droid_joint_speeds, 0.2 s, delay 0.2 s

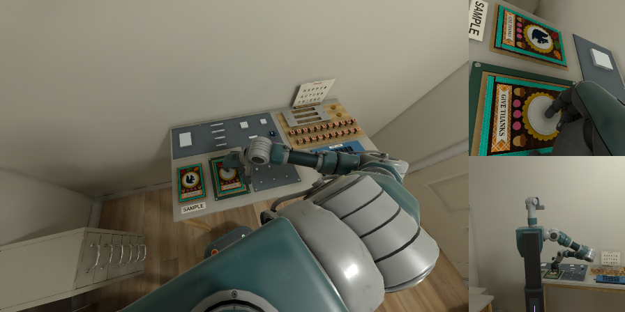R joints 0 59 -34 124 44 -53 2, 357 -162 27, -6 -7 -100, 71 70 -9, 31, tips 15 14 124, 15 78 125, 6 44 74, -10 40 66, -22 39 60. Torso joints 787. Base. Head -28 60. Camera 109 -35 667, 44 -23 -87, -46 -89 0

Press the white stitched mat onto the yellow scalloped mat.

[-0.05, 0.17, 0.11, 0.10, 0.13, 0.12, 0.01, 0.66, 0.000, 0.000, 0.000, 0.004, 0.006, 0.002, 0.000, 0.000, 0.000, 0.000, 0.000, 0.000, 0.000, 0.000, 0.000, 0.000, 0.000, 0.000, 0.00, 0.00, 0.00]
